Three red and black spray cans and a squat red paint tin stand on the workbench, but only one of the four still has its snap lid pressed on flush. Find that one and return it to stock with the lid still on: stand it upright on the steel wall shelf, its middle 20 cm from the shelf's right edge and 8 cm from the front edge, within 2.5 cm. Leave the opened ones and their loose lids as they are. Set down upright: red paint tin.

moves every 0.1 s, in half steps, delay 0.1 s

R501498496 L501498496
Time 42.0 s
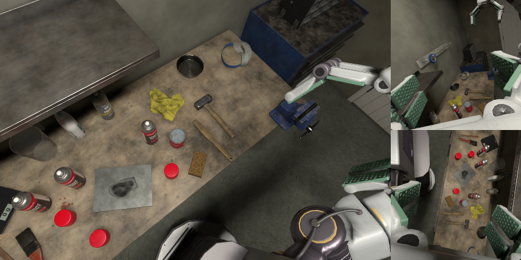C566 R546563277458590495448480583112e647576272 L464571219547506588588507452112e419665159

R498508506500502500500
R491524520500504500500
R484542535501506498500
R479560548501508498500
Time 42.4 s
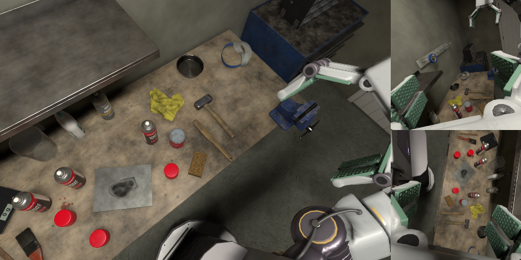C566 R543570282458591496451481585112e647578275 L464571219547507588588507452112e419665159

R474570557500510500500
R474576559500512500500e500522523
R474578557501512498500e502520520
R473580554501512498500e501520522
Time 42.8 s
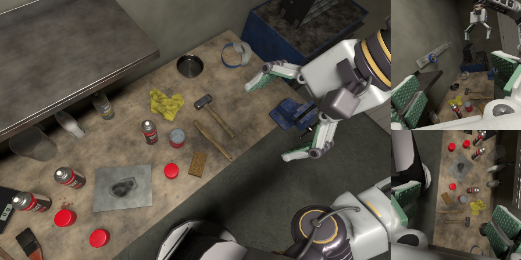C566 R538586294459591499457482588112e648584280 L464571219547507588588507452112e419665159

R474580552502512501500e500518519
R474584552502512501500e501516515
R474584550501512503500e500514513
R474586550501512503500e496508511
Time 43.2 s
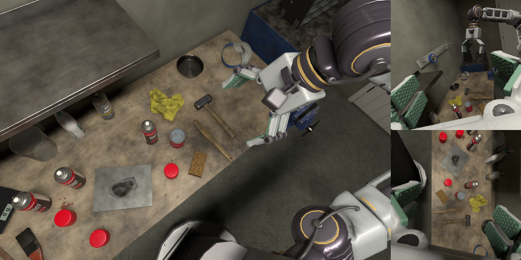C566 R531607308458591502466482592112e648588284 L464571219547507588588507452112e419665159

R476586547501514503500
R476588545501514503500
R477590543501512504500
R479592542501512504500
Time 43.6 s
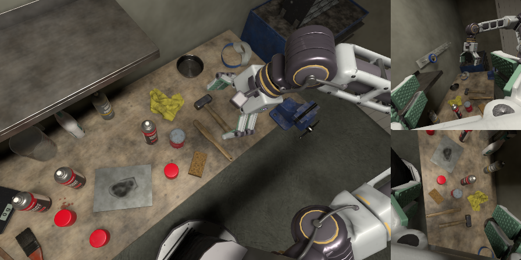C566 R526624317457590505473482595112e647589287 L464571219547507588588507452112e419665159

R480590540501514504500
R481594538500514506500
R481594536499514508500
R483596532499514508500
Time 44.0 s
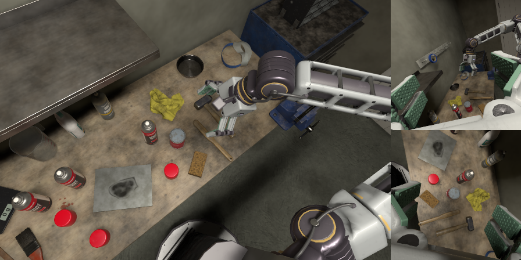C566 R521648326453588509485482597112e644589290 L464571219547507588588507452112e419665159

R486596529499512508500
R486596527499512510500
R489600526496514511500
R492600523496514511500
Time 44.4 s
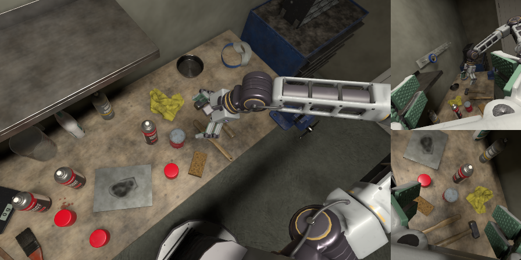C566 R518667332449585511494484598112e641591297 L464571219547507588588507452112e419665159

R494598519498512512500
R496598518495512513500
R499600516495514515500
R502598513495514515500
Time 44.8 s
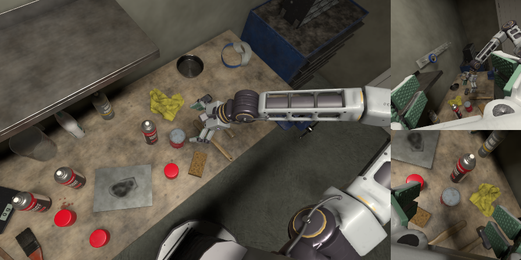C566 R516692336441579512505488599112e637597304 L464571219547507588588507452112e419665159

R505598510494512517500
R508596507492510518500
R511588506492510516500
R511576504493510514500
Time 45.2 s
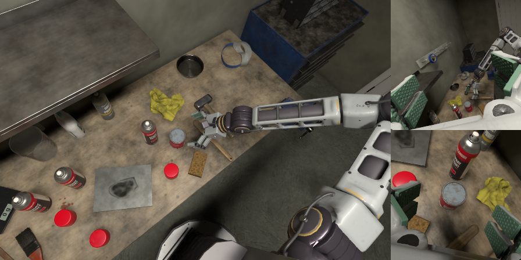C566 R518712338432572512514496599112e635608309 L464571219547507588588507452112e419665159

R510560501494508513500
R508542501497506509500
R506522500498502506500
R503506499
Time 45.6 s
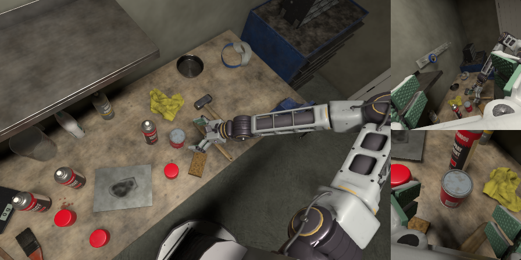C566 R519721339428568512517500599112e634615311 L465571219547507588588507452112e419665159

hold
hold
R499496496
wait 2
R500494494
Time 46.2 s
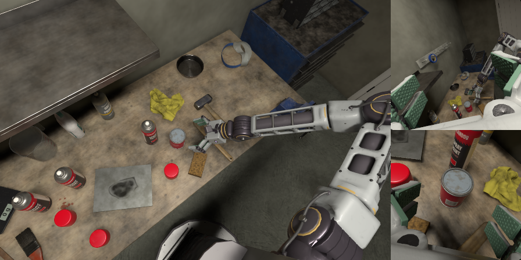C566 R519721339428568512517500599112e634615311 L464571219547507588588507452112e419665159

hold
R500494494
hold
hold
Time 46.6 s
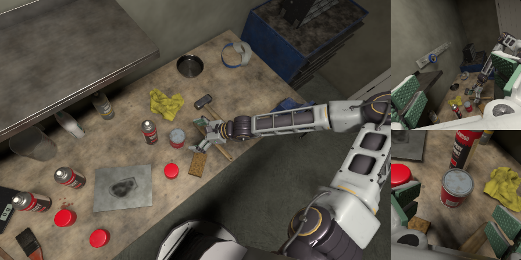C566 R519720338428568512517500599112e634615311 L464571219547507588588507452112e419665159

R488510498
R475524500
R461536502
R452542505
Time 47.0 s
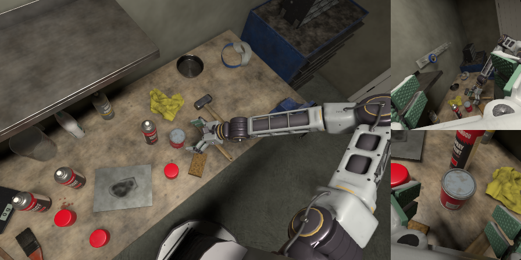C566 R513727339428568512516500599112e632623313 L465571219547507588588507452112e419665159

R450544504500502500500
R456538506
R463532504e470550513
R468526502502500501483
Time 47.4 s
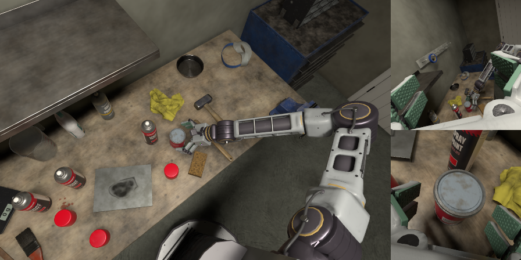C566 R504736341428568512517500599112e626637316 L464571219547507588588507452112e418665159

R474518502
R484514499
R492504497
hold
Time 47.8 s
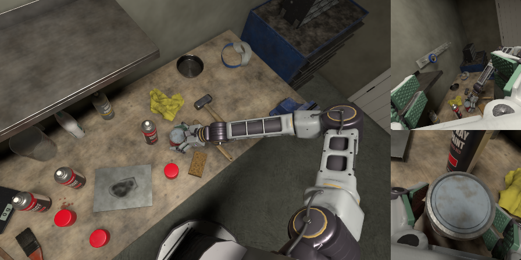C566 R500739341428568513517500599095e623641317 L464571219547507588588507452112e418665159

hold
R501498496500500500465
hold
hold
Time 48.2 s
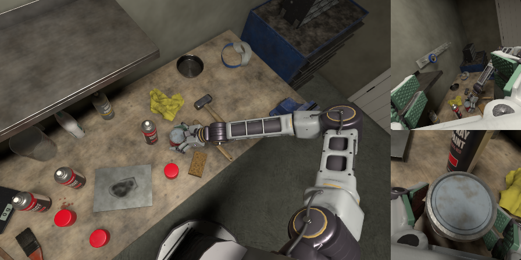C566 R500739341428568512517500599084e623641317 L465571219547507588588507452112e418665159

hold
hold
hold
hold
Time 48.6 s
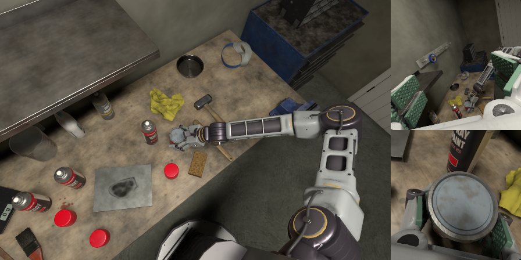C566 R500739341428568512517500599069e623641317 L464571219547507588588507452112e418665159

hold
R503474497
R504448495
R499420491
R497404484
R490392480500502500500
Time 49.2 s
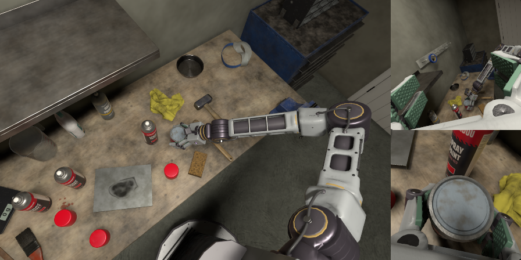C566 R501724340428568513517500598071e627633316 L464571219547507588588507452112e418665159

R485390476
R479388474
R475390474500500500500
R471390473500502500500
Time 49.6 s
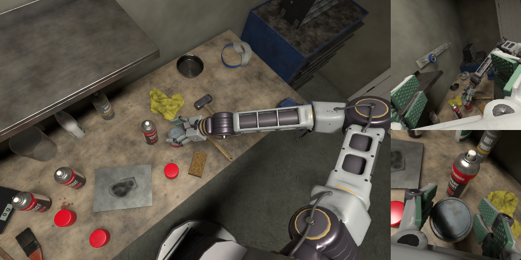C566 R497701336428568514519500598072e631624314 L464571219547507588588507452112e418665159

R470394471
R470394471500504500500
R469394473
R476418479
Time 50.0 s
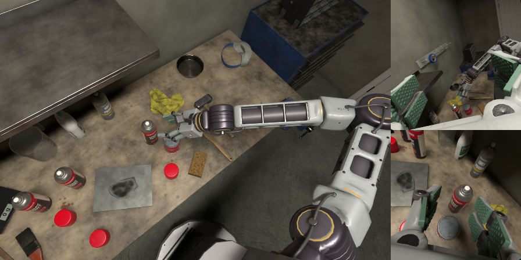C566 R491681331429568515521500598060e630623314 L464571219547507588588507452112e418665159

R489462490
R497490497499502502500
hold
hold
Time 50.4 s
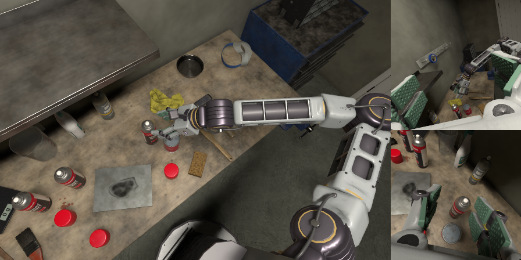C566 R488674329429568516522500598060e630623315 L464571219547507588588507452112e418665159

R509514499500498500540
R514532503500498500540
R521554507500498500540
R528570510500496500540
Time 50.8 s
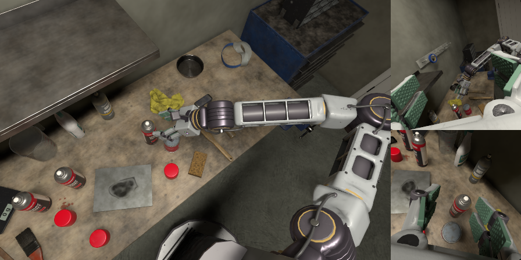C566 R490679330428568515521500598078e631622314 L464571219547507588588507452112e418665159

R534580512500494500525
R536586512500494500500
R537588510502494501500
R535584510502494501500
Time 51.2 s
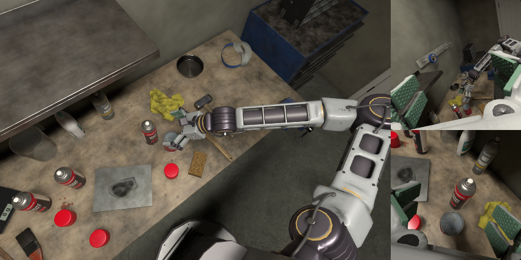C566 R498700333427568512516500599111e632622313 L464571219547507588588507452112e418665159

R529572508501496498500
R525558507501496498500
R520544505
R514530503
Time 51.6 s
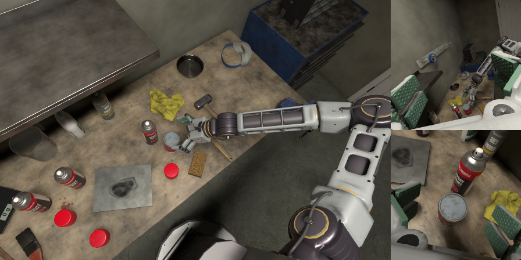C566 R503713335427568510513500599111e631624313 L464571219547507588588507452112e418665159

R507516498500500500500
hold
hold
hold
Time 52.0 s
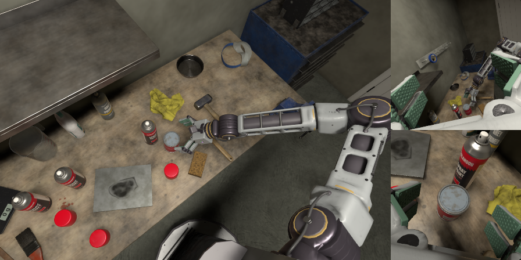C566 R505716336427568510513500599111e631625314 L464571219547507588588507452112e418665159

hold
R499512497
R496530499
R490548499
R483558500
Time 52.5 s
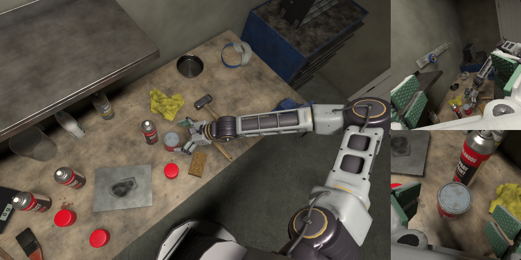C566 R503723336427568509513500599111e629630315 L464571219547507588588507452112e418665159

R477558500
R472550501
R472540501
R475530500500500500483
